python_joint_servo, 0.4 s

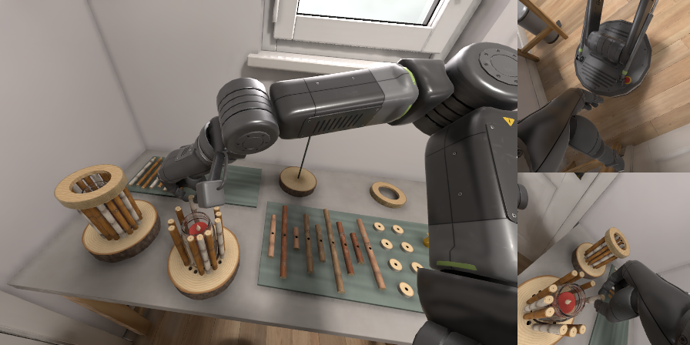R joints 136 38 -106 122 92 -48 27, 433 -29 982, 17 -5 -98, 51 86 4, 0, tips 16 36 124, 16 57 125, 6 45 63, -10 43 56, -22 42 51. L joints 12 62 -43 138 51 -85 -54, 220 262 639, 16 45 -88, 38 79 48, 96, tips 15 12 123, 21 -106 124, 4 -106 125, -13 -107 122, -28 -104 102. Torso joints 180. Base. Head -24 32. Camera 158 -36 1270, 67 -35 -65, -40 -91 7
right.servo_j([2.370, 0.658, -1.854, 2.128, 1.599, -0.846, 0.476])
right.gripper.move(0.000)
right.move_thumb(0.016, 0.036, 0.124)
right.move_index(0.016, 0.057, 0.125)
right.move_middle(0.006, 0.045, 0.063)
right.move_ring(-0.010, 0.043, 0.056)
right.move_little(-0.022, 0.042, 0.051)
left.servo_j([0.210, 1.079, -0.747, 2.402, 0.884, -1.487, -0.944])
left.gripper.move(0.096)
left.move_thumb(0.015, 0.012, 0.123)
left.move_index(0.021, -0.106, 0.124)
left.move_middle(0.004, -0.106, 0.125)
left.move_ring(-0.013, -0.107, 0.122)
left.move_little(-0.028, -0.104, 0.102)
torso.move(0.180)
base.move(0.000, 0.000, 0.000)
head.move(-0.423, 0.558)

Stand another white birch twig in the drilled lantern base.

right.servo_j([2.364, 0.659, -1.859, 2.136, 1.583, -0.841, 0.487])
right.move_thumb(0.017, 0.046, 0.121)
right.move_index(0.018, 0.047, 0.121)
right.move_ring(-0.010, 0.042, 0.056)
right.move_little(-0.021, 0.042, 0.051)
